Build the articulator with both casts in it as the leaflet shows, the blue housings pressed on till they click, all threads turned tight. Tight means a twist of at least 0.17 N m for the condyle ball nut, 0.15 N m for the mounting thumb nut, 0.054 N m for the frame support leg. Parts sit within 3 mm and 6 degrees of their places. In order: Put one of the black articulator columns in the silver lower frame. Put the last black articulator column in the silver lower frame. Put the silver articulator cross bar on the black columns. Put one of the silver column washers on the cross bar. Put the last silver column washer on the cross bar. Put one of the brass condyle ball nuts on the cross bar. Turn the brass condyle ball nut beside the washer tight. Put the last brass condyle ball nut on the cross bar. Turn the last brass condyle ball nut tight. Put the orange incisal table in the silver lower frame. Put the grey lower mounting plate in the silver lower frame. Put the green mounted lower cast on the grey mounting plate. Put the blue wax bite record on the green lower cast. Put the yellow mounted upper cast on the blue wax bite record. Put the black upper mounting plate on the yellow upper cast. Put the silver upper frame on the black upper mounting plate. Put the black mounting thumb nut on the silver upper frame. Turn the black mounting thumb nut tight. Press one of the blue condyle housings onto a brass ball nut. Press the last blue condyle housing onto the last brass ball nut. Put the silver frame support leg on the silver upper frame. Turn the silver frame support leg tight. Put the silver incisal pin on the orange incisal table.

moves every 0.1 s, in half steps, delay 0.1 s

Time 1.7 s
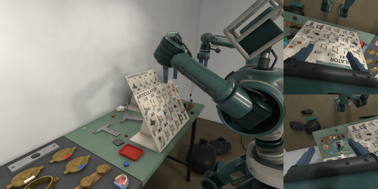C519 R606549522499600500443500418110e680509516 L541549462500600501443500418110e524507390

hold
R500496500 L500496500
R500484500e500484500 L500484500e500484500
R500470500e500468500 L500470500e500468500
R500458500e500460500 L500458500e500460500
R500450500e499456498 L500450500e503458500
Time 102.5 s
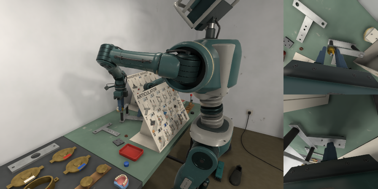C519 R494621495464583458593532484000e578555549 L467601486500600500504500600030e467513419

L498502501498398501500
L497500500500398500500
L497502500500398500500
L498502501500398500500
L498502501500422500500
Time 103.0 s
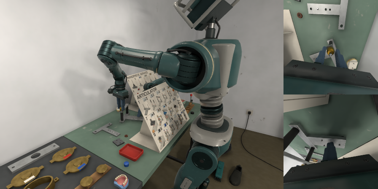C519 R494621495464583458593532484000e579555549 L467601486500600500426500567030e468510420

L498502501500464500500
hold
hold
L497500500500500500470
hold
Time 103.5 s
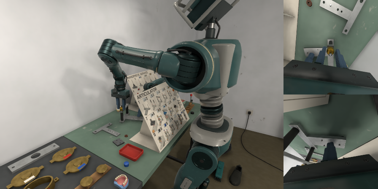C519 R494621495464583458593532484000e579555549 L468601486500600500411500546029e469509421

hold
hold
L496502501500524500500e501498502
L496502501500564500500
L497502502500592500500
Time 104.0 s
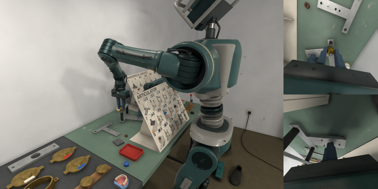C519 R494621495464583458593532484000e578555549 L468601486500600500423500564024e468509421

L498502501499602498500
L498502501499604498500
L497502500499604498500
L499502498499602498500
L499502498499600498500
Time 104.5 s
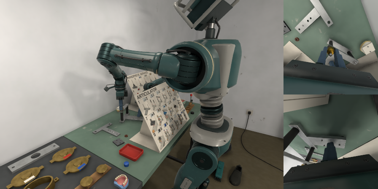C519 R494621495464583458593532484000e579555549 L467601486500600500502500600024e467512419

L499502498499602498500e498506494
L499502498499604498500
L498502497499604498500
L499502496499602498500
L498502497499602498500
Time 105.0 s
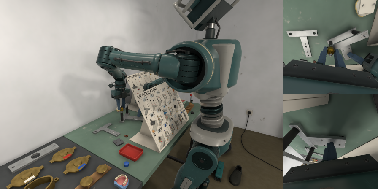C519 R494621495464583458593532484000e579555549 L468601486499600500584500554024e466515418

L498502497499602498500
L496502495499600498500e499500496
L496502495499602498500
L496502495499604498500
L496502495499602498500
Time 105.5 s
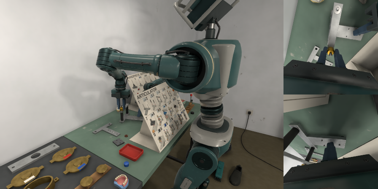C519 R494621495464583458593532484000e578555549 L468601486499600501592501460024e466517417

L495502497499602498500
L493502495499602498500
L493502495499600498500
L493502498497600500500e500500497
L493502498498602501500
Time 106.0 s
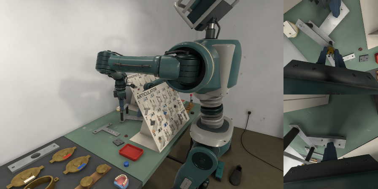C519 R494621495464583458593532484000e579555549 L468601486500600501518501402024e465519415

L493502498498602501500
L493502498500602500500
L492502499500602500500
L493502501500602500500
L493502501500602500500e500500503
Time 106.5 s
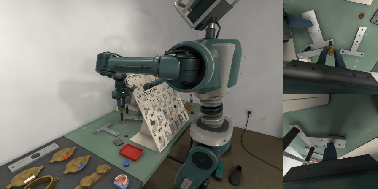C519 R494621495464583458593532484000e578555549 L468601486500600500428500430024e465521415

L494502502500578500500
L494502502500538500500
hold
hold
L496502501500498500510
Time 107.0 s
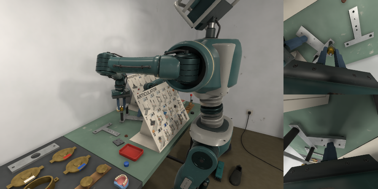C519 R494621495464583458593532484000e578555549 L468601485500600500405500470024e465521415

L496502501500498500506
hold
L498502501
L498502501500492500500
L498502501500456500500
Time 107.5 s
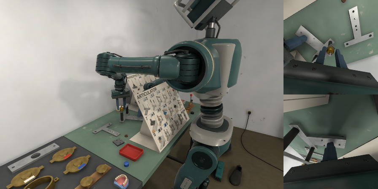C519 R494621495464583458593532484000e578555549 L467601486500600500405500468030e465521415

L498502501500418500500
L498502501500402500500
Re498506497 L498502501500398500500e501490504
L498502501500398500500
L498500501500396500500
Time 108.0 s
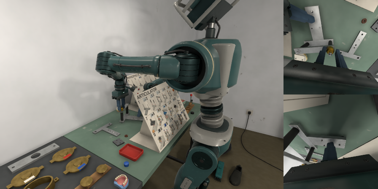C519 R494621495464583458593532484000e578555549 L468601486500600500466500406030e465520416

L497502500498398501500
L497502500498398501500
L498502501500398500500
L498500501500398500500e501490502
L498500501500398500500
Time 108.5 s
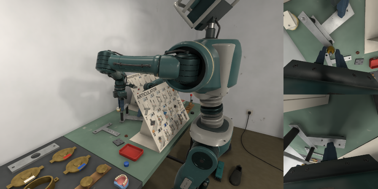C519 R494621495464583458593532484000e578555549 L467601485500600500560500420030e466518416

L498502501500398500500
L498504501500398500500
L498502501498398501500
L498500501498398501500e503488508
L498500501500396500500
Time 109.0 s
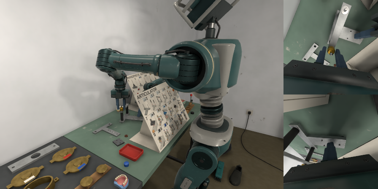C519 R494621495464583458593532484000e578555549 L468601486500600500600500495030e466517417

L497502500500398500500
L497502500500398500500
L498502501498398501500
L498502501498398501500e505486509
L498502501500398500500
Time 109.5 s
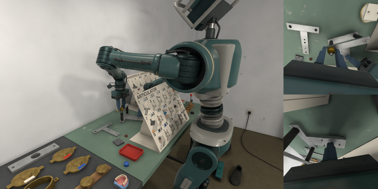C519 R494621495464583458593532484000e578555549 L468601486500600500559500581030e466515418

L498502501500398500500
L497502500498398501500
L497500500498398501500
L498500501500396500500
L498502501500398500500e505486506
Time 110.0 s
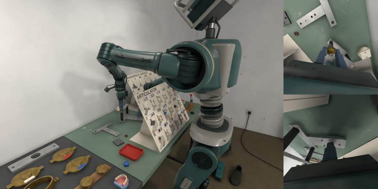C519 R494621495464583458593532484000e578555549 L468601486500600500466500594030e467512419

L497502500500398500500
L498502501500406500500
L498502501500442500500
L498502501500482500500
hold
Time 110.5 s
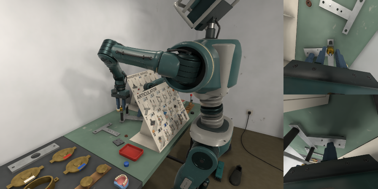C519 R494621495464583458593532484000e578555549 L467601486500600501411500546030e468509421

L497502500499500498470
hold
L498502501500500500500
hold
L497502502500508500500
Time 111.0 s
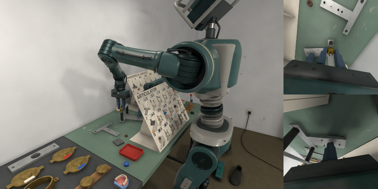C519 R494621495464583458593532484000e578555549 L468601485500600500411500545024e468509421

L497502502500544500500
L497502502500582500500
L498502501500600500500
L498502501502602499500
L498502501502602499500e498506497
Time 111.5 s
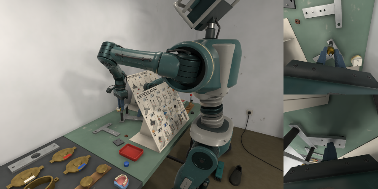C519 R494621495464583458593532484000e578555549 L467601486500600500454500589024e468511420

L500502500502602499500
L500502500500602500500
L499502498500602500500
L499502498500602497500
L500502497500602497500
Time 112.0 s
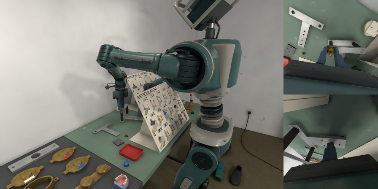C519 R494621495464583458593532484000e578555549 L467601486500600500557500582024e467514418

L499502496499602498500
L499502496499602498500
L499502496499602498500
L496502495499602498500e499500496
L496502495499602498500
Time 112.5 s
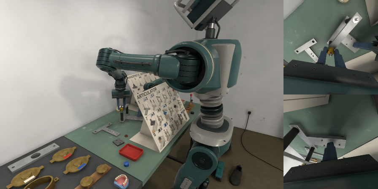C519 R494621495464583458593532484000e578555549 L468601486499600500600501508024e466517417

L496502495499602498500
L496502495499600498500
L493502495499602498500
L493502495499602498500
L493502495499602498500
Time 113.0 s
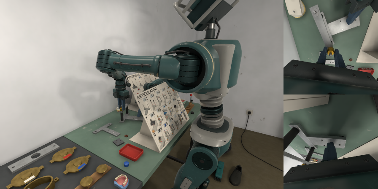C519 R494621495464583458593532484000e578555549 L468601486500600501554501416024e465519416

L492502496497602500500e500504500
L493502498498602501500e500500500
L492502499498600501500
L492502499500602500500
L492502499500602500500
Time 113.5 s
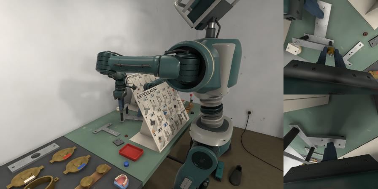C519 R494621495464583458593532484000e578555549 L468601486500600500470500405024e465520416

R500518500500500497500 L493502501500602500500
L493502501500602500500
L494502502500594500500e499498498
L494502502500558500500
L494502502500520500500
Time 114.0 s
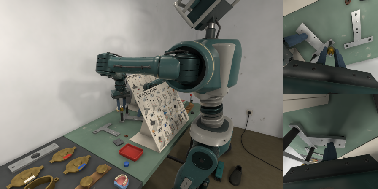C519 R494621495465583458594532484000e578555549 L468601485500600500406500466024e465521415

hold
hold
L494502502500498500510
L494502502500498500506
hold
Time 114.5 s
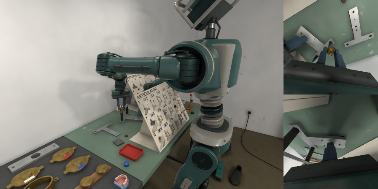C519 R494621495465583458594532484000e578555549 L468601485500600500405500469029e465521415

L498502501
L498502501500494500500
L498502501500458500500
L498502501500418500500
L498502501500400500500
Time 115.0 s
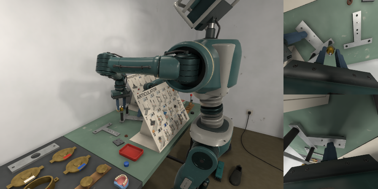C519 R494621495465583458594532484000e578555549 L468601486500600500414500448030e465521415

Re500506497 L497502500500398500500e501490502
L497502500500396500500
L498500501500398500500
L500502500498398501500
L498502501498398501500
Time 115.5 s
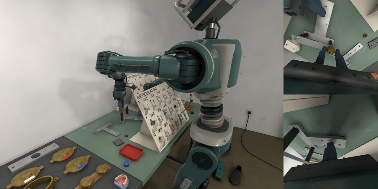C519 R494621495465583458594532484000e578555549 L467601486500600500496500400030e465520416

L498502501500398500500
L498500501500398500500
L498500501500398500500e502486506
L498502501500398500500
L498502501498398501500
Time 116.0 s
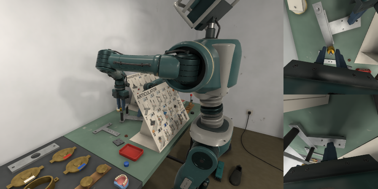C519 R494621495465583458594532484000e578555549 L468601486500600500586500449030e466517417

L498502501498398501500
L497502500500398500500
L497502500500398500500
L497502500498398501500
L498500501498398501500
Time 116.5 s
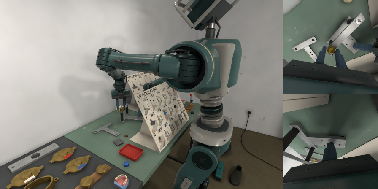C519 R494621495465583458594531484000e578555549 L468601485500600500594500534030e466517417

L498500501500398500500e503486508
L498502501500398500500
L498502501498400501500
L498502501498398501500
L498502501500398500500
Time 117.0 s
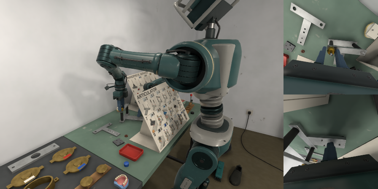C519 R494621495465583458594532484000e578555549 L468601486500600500515500599030e467513419

L497502500500404500470
L497502500500440500500
L498502501500488500500
L497502500500544500500
L497502500500588500500
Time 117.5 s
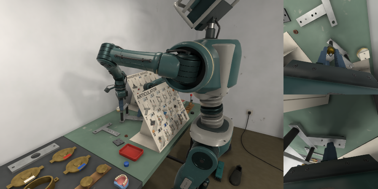C519 R494621495465583458594532484000e578555549 L468601486500600500476500597024e467512419

L497502500500606500500
L499502498500610500500e498508497
L499502498500608500500
L499502498500610500500
L498502497499610498500
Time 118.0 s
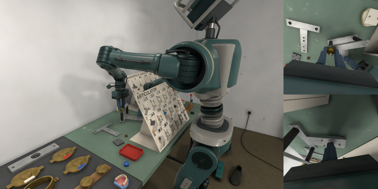C519 R494621495465583457594531484000e578555549 L468601486499600500568500573024e466515418

L498502497499610498500
L498502497499610498500e499502496
L498502497499610498500
L496502495499610498500
L495502497499610498500
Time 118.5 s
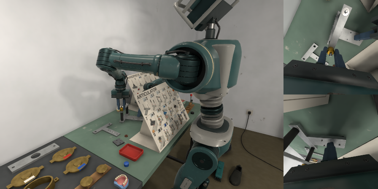C519 R494621495465583457594532484000e578555549 L468601486499600500598501478024e466517417

L495502497499610498500
L495502497499610498500
L495502497499608498500
L493502498499610498500e500500500
L493502498500610500500
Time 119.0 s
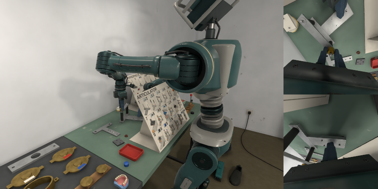C519 R494621495465583458594532484000e578555549 L468601486500600501530501405024e465520416

L493502498500610500500
L494502499500610500500
L493502501500604500500
L493502501500578500500
L493502501500548500500
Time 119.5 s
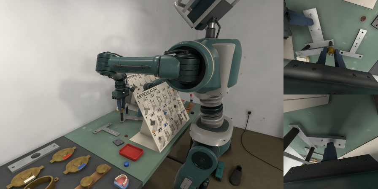C519 R494621495465583458594532484000e578555549 L468601486500600500436500423024e465521415

L493502501500524500500
hold
hold
hold
hold
L494502502500528500500
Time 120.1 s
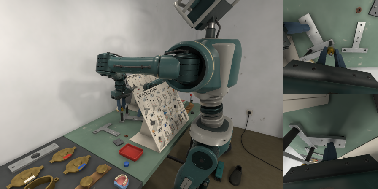C519 R494621495465583458594532484000e578555549 L468601486500600500425500434024e465521415

L494502502500552500500
L494502502501550502500
L494502502501538502500
L494502502500522500500
hold
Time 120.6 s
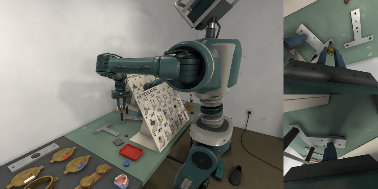C519 R494621495465583458594532484000e578555549 L468601485500600500406500466024e465522415

L494502502500502500500
hold
hold
L494502502500500500510
L494502502500500500509
